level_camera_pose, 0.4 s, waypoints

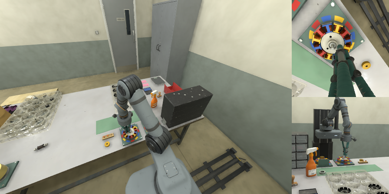R -155 741 444, 0 100 0, 37 0 -93, 11. Base. Camera 821, 0 64 77, 100 0 0
R461685361500600500537500407011 B500500500

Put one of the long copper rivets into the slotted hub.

R461689361500600500538500407000 B500501500
